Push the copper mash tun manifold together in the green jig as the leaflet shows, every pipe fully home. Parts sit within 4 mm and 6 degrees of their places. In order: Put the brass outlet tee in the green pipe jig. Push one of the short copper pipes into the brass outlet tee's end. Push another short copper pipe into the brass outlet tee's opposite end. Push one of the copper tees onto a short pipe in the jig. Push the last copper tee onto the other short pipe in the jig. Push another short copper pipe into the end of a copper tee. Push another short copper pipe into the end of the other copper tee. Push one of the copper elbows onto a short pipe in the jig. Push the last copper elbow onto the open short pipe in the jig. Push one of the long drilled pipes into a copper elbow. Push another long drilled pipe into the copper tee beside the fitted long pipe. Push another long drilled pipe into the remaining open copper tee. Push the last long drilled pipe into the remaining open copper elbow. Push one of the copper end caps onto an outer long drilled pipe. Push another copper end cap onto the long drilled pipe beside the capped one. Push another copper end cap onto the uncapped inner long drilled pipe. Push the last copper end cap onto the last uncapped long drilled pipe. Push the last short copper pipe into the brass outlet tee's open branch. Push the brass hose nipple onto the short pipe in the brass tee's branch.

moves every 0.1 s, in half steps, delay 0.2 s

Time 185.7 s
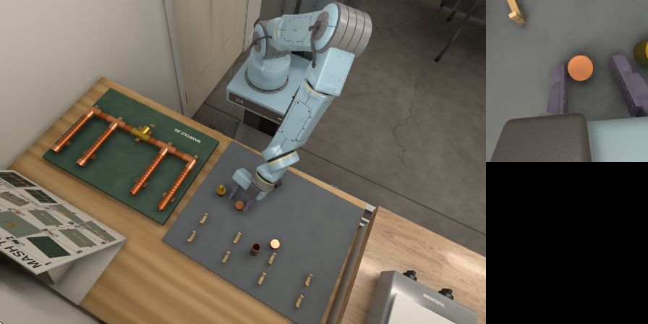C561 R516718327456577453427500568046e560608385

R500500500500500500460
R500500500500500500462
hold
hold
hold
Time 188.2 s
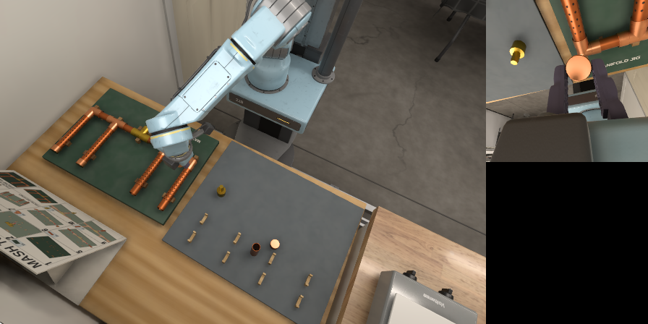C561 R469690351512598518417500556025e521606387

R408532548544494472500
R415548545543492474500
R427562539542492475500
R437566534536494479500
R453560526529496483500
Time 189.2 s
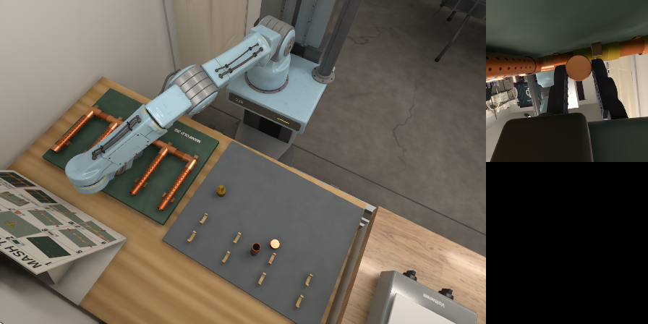C561 R437710368537565567412500548025e480651379

R500500500
R500498500500500500500
R500502500
R500508500
R500514500
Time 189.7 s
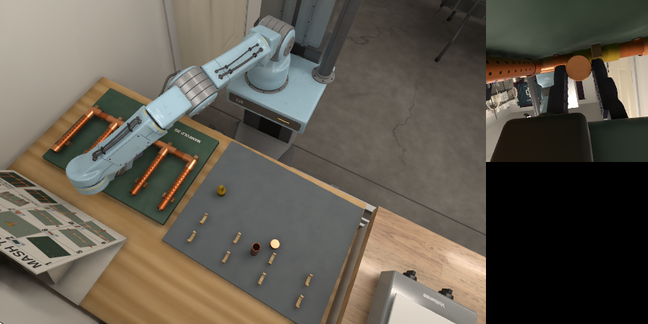C561 R437711368536565567412500548025e480651379

R500514500
R500510500500500500510
hold
hold
hold
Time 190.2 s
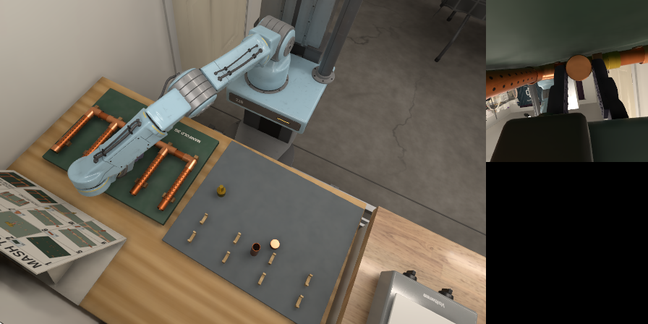C561 R437713368536564567412500548034e480653379

R501500498497500500500
R501500498492500504500
R503500500483500510500e526460494
R503500500473500515500e544444489
R501500498465500519500e553436491
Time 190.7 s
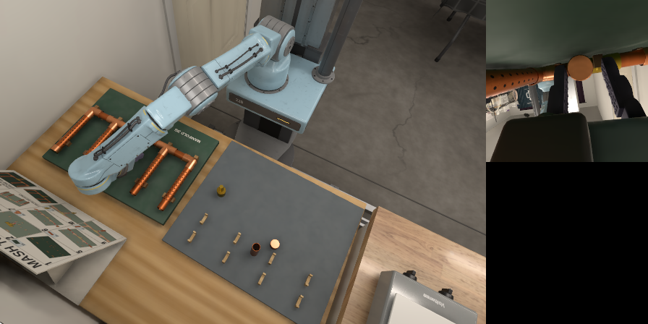C561 R437714368534570563412500548036e483649378

R500500500461500521500
R501500498458500522500
R500500497457500524500
R497502498456498525500e537428521
R500504497453498526500
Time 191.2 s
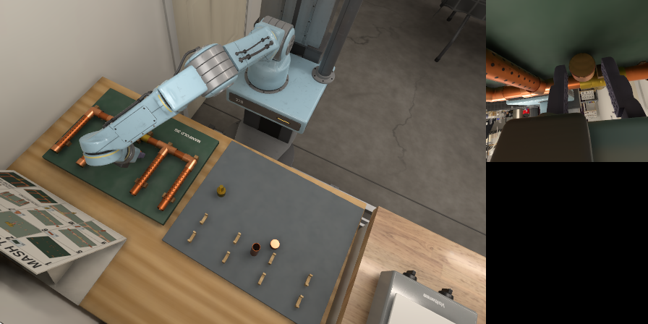C561 R437714368518593532412500548036e494629380

R498504496450500526500
R497500498460500523500
R497500500471500517464
R497502500484500509500
R497500500495500504500
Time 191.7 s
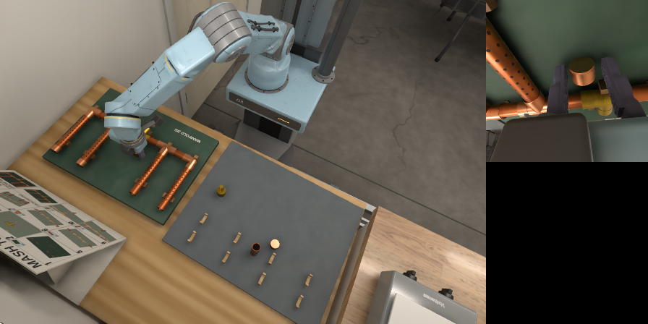C561 R437715367498600495412500548035e498613389

hold
hold
hold
hold
hold
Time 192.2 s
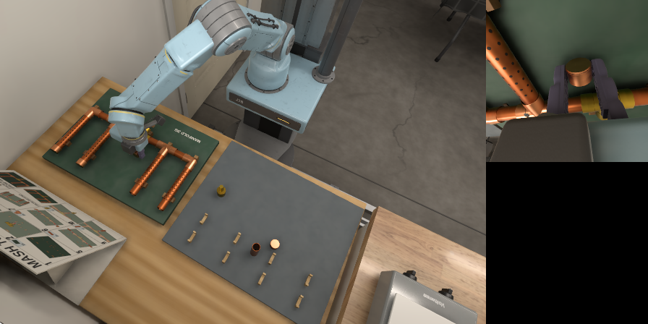C561 R437715367496600493412500548025e498612390

R500494500
R500484500
R501472496
R500462486
R499458463
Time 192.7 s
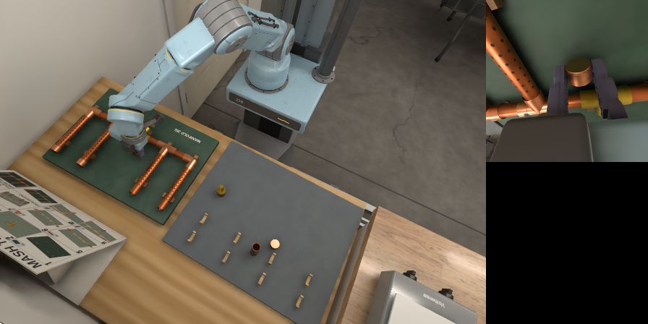C561 R437711367496600493412500548025e499610391

R498460440e520510482
R497468417e516526470
R498476398e509538462
R498486394e500548461
R499496400e496554463
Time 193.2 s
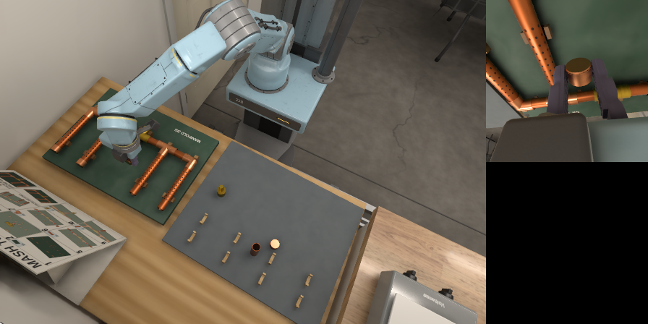C561 R436701349496600493412500548025e503615385

R500512420497500500500
R499526441
R500538468
R501542488
R500532500
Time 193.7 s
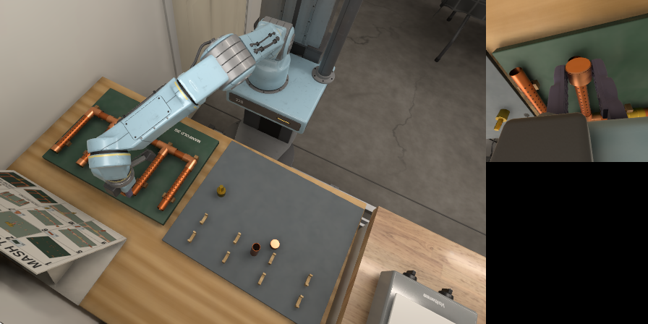C561 R436706329496600492412500548025e501628377

R500518503
R500508503
hold
hold
hold
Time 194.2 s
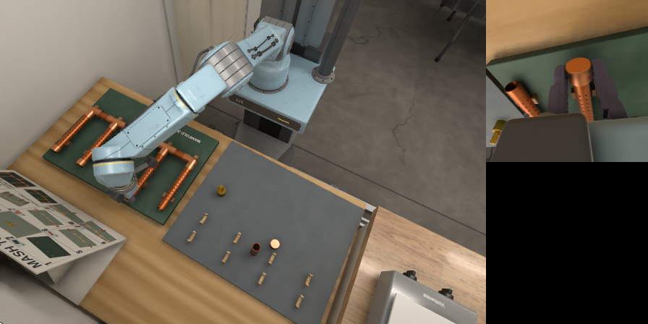C561 R436711330496600492412500548025e501630376

R500502500
R502504501
R502506501
R503508502
R502510504
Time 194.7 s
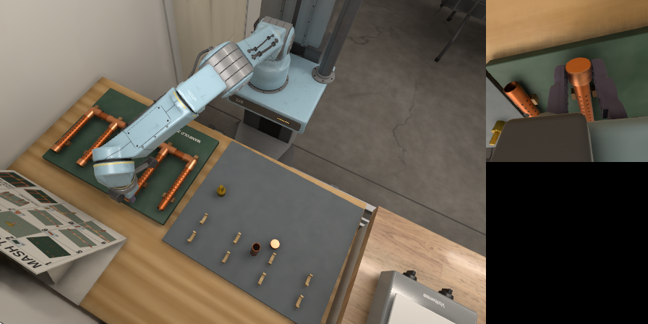C561 R437711330496600492412500548025e501630376

R503510502
R503510502
R505510503
R504508505
R504504508
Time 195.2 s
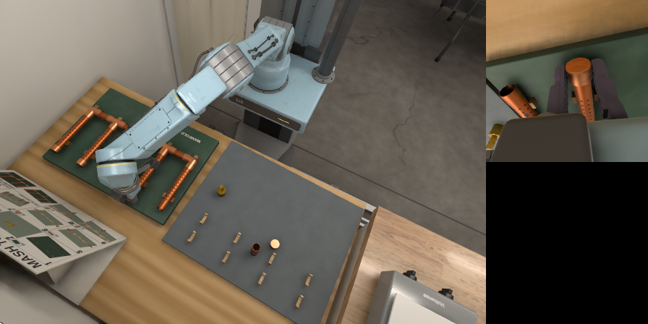C561 R437714331496600492412500548025e501630376

R506502509
R505502511
R505502511
R505502511
R505502511
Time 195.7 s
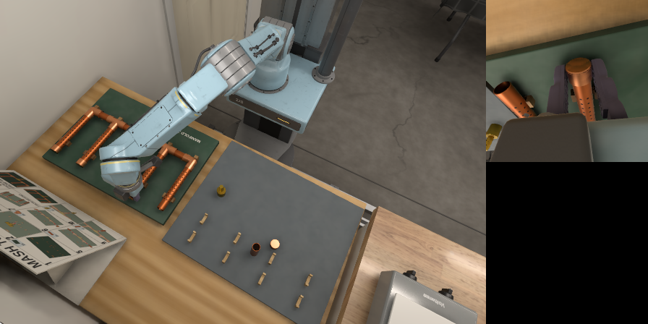C561 R439715333496600492412500548025e502628377

R505502511
R504502508
R504502505
R502502504
hold
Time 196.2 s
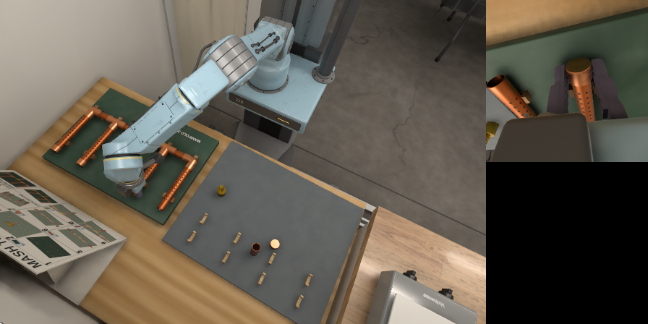C561 R440715335496600492412500548025e503626377

hold
R500500500500500500500
hold
hold
hold
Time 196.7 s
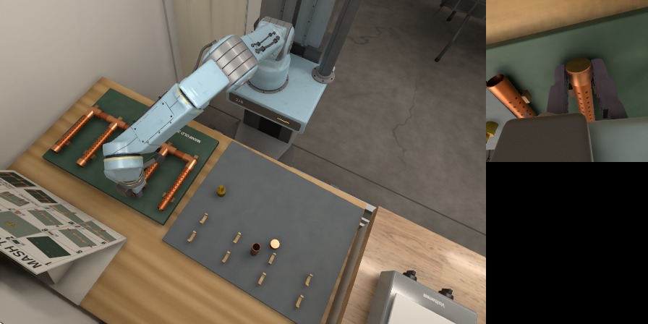C561 R440715335496600492412500547025e503626377

R500500500500500500511
hold
hold
hold
hold
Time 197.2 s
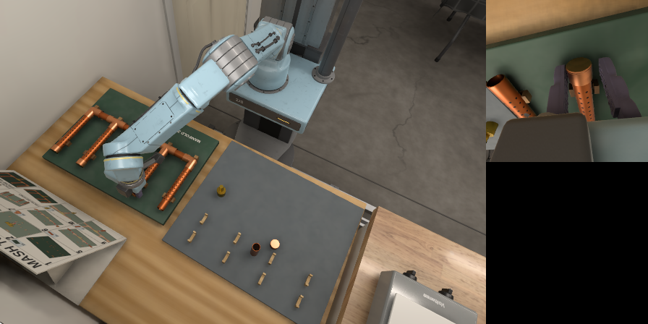C561 R440715335496600492412500547036e503626377

hold
hold
R502500501
R503492500
R502482497
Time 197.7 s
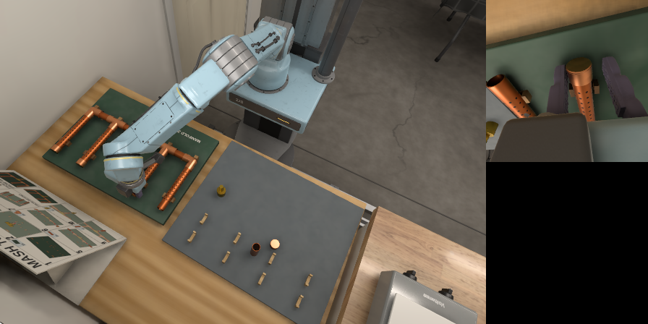C561 R440715335496600492412500547036e503626377

R509466494
R521454490499500502504
R540444484495500504500
R560442476491500506505
R582446469487500508500
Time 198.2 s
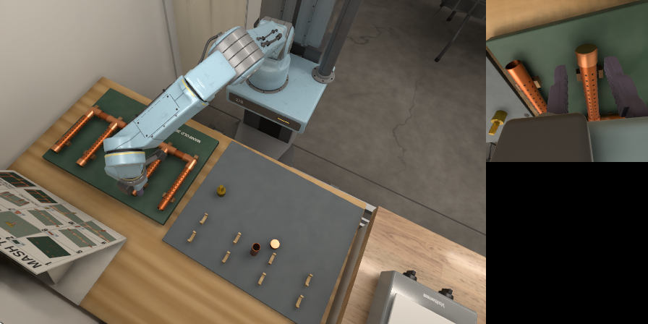C561 R445704333494599490412500547040e508619379

R598454464485500507500
R604466463484500509500e586458516
R608478461484500509500e589466516
R616488459484498509500e585474515
R611496460484498509500e580482514
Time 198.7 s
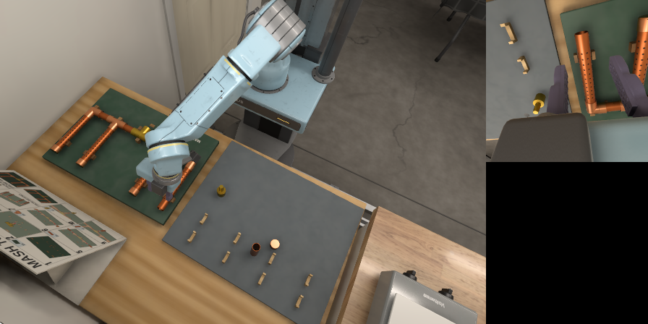C561 R471693323487596476412500548043e531607384

R613498460483500507500e581488513
R613498460483500507500
R613498460484498509500
R613502460484498509500
R609514462484500509500
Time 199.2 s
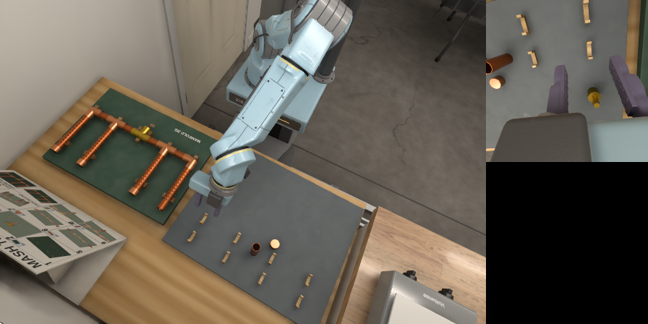C561 R502693312480590462412500547043e552604388

R607526462484500509500
R601542463484498509500
R593554467483498507500
R581558471485500507500
R566552478488500506500
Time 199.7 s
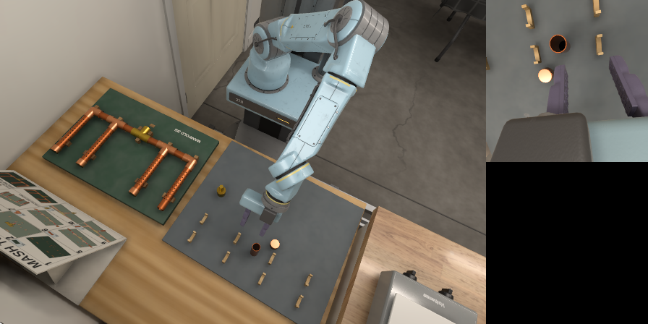C561 R531702302473582449411500546043e572611387

R550542484489498505500
R530524489493500503500
R511510495
hold
R500500500
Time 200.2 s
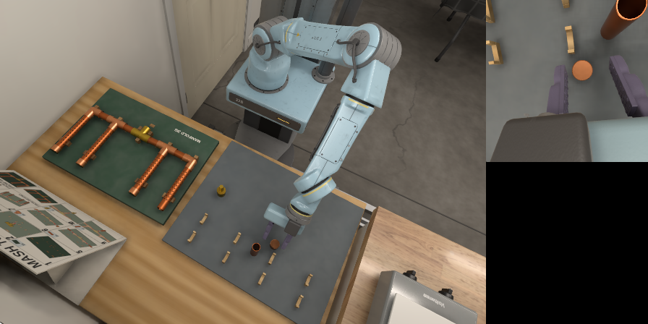C561 R542711298470577444412500547043e582620385

hold
hold
R500506500
R502514501
R500526503
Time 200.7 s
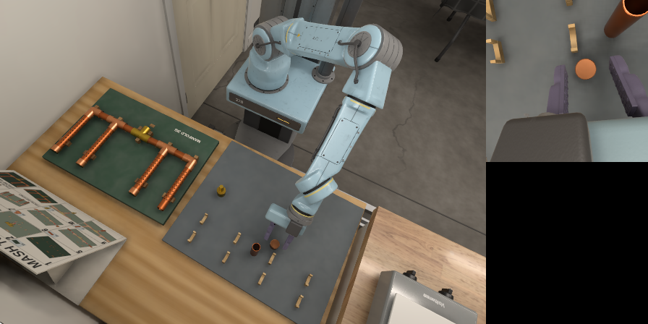C561 R542711298470577444412500547043e582620385

R497534505
R494526505500498500500
R495512504
R496502502
R499502502
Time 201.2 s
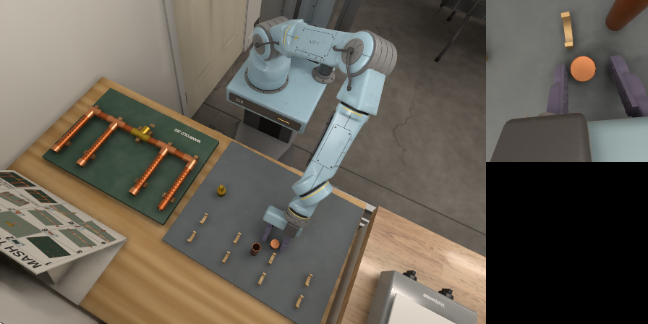C561 R541717299470577443411500546043e578621382

hold
R502500501500500500460
R500500500500500500460
R500500500500500500460
hold
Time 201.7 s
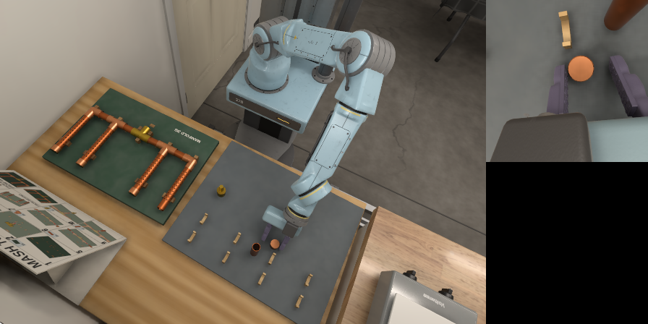C561 R541718299470577443411500546043e577621382

hold
hold
R500500500500500500465
hold
hold
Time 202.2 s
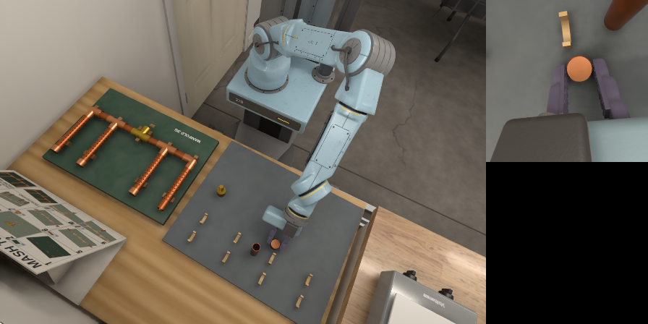C561 R541718299470577443411500546026e577621382

hold
hold
hold
R496494502
R491486506504500498500
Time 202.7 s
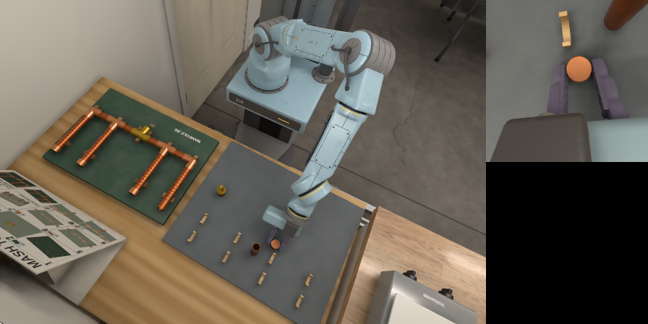C561 R541718299470577443411500546026e577621382

R477472516511500495500
R460460526517502493500
R439448538526502487500e469460517
R425442548531500483500e453456516
R415444555535500481500e439458511
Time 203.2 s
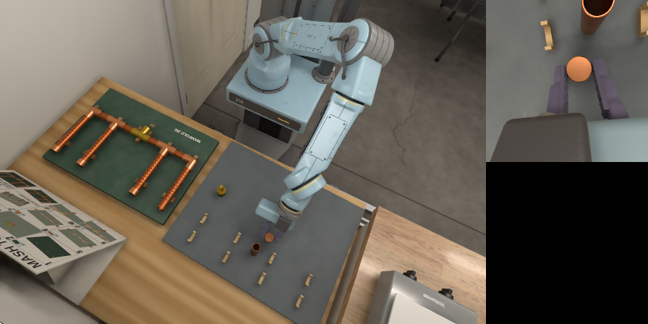C561 R533709305475585454412500547026e573614385

R410452559538502480500
R407468560538502480500
R404480565538500480500
R400492567538500480500
R397498567538500480500
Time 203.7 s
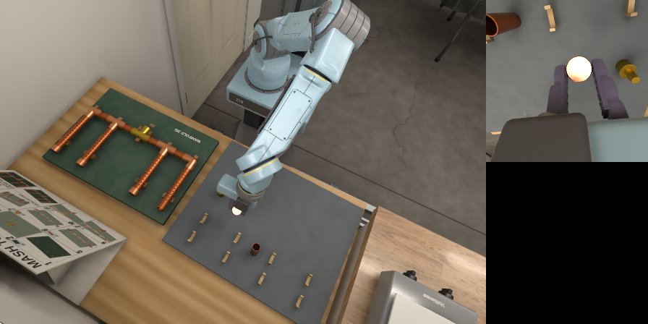C561 R509698321492598485412500547026e553606386

R396500569538502480500e413524474
R396500569538502480500
R397500567538500480500
R397500567538500480500
R400502567537500482500
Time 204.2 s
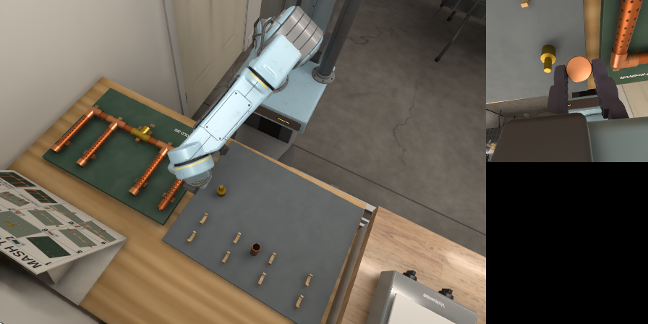C561 R481697340511597520412500547026e529612380

R400506567537502482500
R404516565536502479500e401572485
R404524565536500479500
R410536559535500481500
R417542557534502482500
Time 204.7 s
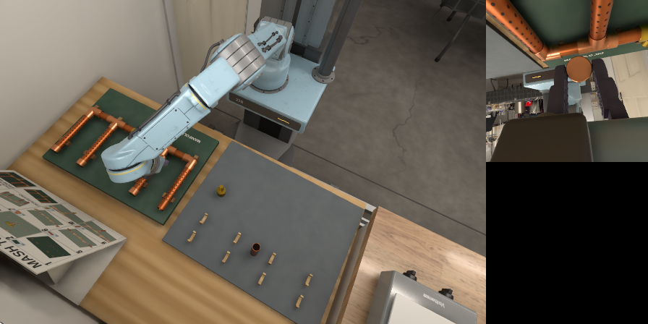C561 R454700357527582551412500547026e502629376

R433540544527502485500
R453534533520500489500
R472526519512500494500
R488516506
R497508500
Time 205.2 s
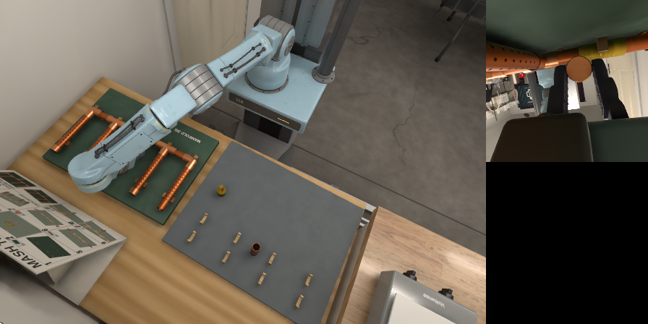C561 R438710368537565567412500548026e482650378

R499502502502500501500
hold
hold
R501502498
R500506497
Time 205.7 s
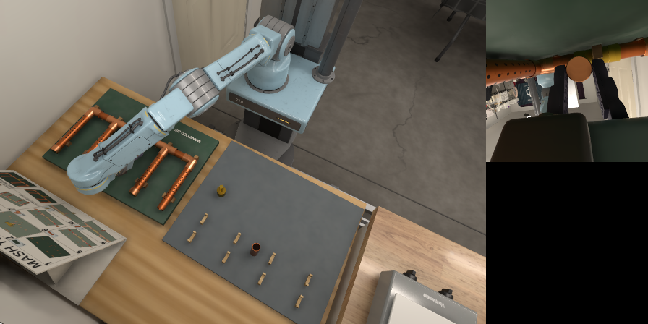C561 R437711368537564567412500548026e482652378

R498510499
R498512499
R498512499
R498508496498498499510
R498504499
